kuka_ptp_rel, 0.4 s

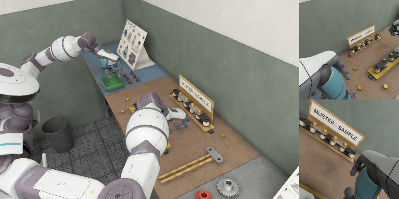R joints 142 52 -101 116 -117 72 -110, 763 -176 921, 1 -1 -100, 100 -1 1, 23, tips 24 28 133, 25 89 135, 8 55 93. L joints 121 82 -63 121 95 -69 32, 635 330 1025, -6 -25 -97, -97 25 0, 20, tips 21 -30 153, 22 -86 155, 8 -55 92. Torso joints 275. Base. Camera 391 -887 1693, 28 76 -58, 91 -41 -10

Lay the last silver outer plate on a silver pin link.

R: PTP_REL {A1 -1.75, A2 3.75, A3 -0.77, A4 -8.32, A5 1.41, A6 -6.98, A7 -11.24}
R: GRIP(22.6)
L: PTP_REL {A1 -0.25, A2 -0.01, A3 -0.19, A4 -0.02, A5 -0.16, A6 0.25, A7 -0.05}
L: GRIP(19.4)
SET_torso({t1 2.2})
